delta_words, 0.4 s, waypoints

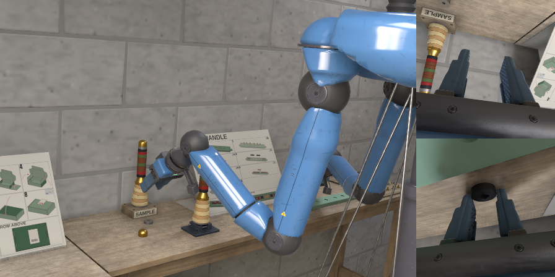R 441 602 1975, -30 81 51, -86 0 -50, 30. L -129 433 1389, -52 69 51, -70 0 -71, 43. Base. Camera 622, 2 20 98, 100 -8 0

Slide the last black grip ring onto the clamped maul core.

R left 92 up 62 near 94 ccw 11 close 5 B500500500
